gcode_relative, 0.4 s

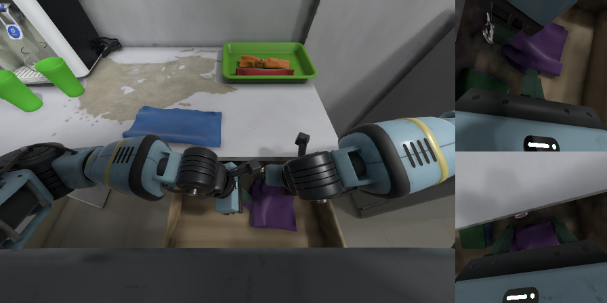R 431 -149 53, 40 -1 -92, -3 -100 0, 76. L 367 -54 46, 0 -53 -85, -100 0 0, 0. Base. Head 0 57. Camera 233 0 499, 54 0 -84, 0 -100 0

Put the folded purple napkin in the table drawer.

T1 G91 G1 X-0.1 Y0.0 Z-3.1 A0.0 B-0.2 C0.0 S76.1
T2 G91 G1 X0.0 Y0.0 Z-2.0 A0.0 B0.0 C0.0 S3.7
